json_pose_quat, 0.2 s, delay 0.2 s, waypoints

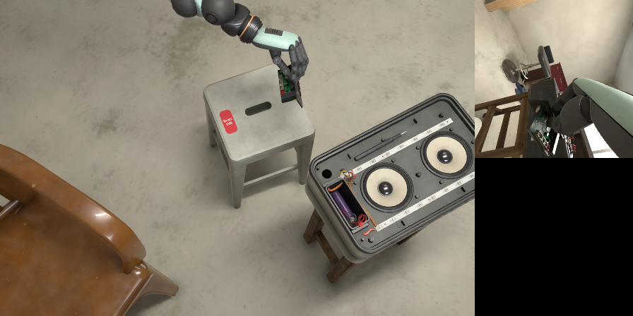R 405 128 676, 69 0 -73, 35 87 34, 0, tips 14 38 124, 21 51 126, 5 51 125, -11 47 121, -28 48 109. Base. Camera 904 -260 1713, -34 15 -93, 47 88 -3
{"arm": {"position": [0.405, 0.128, 0.676], "rotation": [0.358, 0.233, 0.899, 0.096], "gripper": 0.000, "thumb": [0.014, 0.038, 0.124], "index": [0.021, 0.051, 0.126], "middle": [0.005, 0.051, 0.125], "ring": [-0.011, 0.047, 0.121], "little": [-0.028, 0.048, 0.109]}, "base": [0.000, 0.000, 0.000]}

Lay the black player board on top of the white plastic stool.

{"arm": {"position": [0.360, 0.129, 0.536], "rotation": [0.364, 0.254, 0.891, 0.100], "thumb": [0.017, 0.058, 0.117], "index": [0.020, 0.039, 0.121], "middle": [0.005, 0.046, 0.123], "ring": [-0.011, 0.045, 0.120], "little": [-0.028, 0.049, 0.109]}}
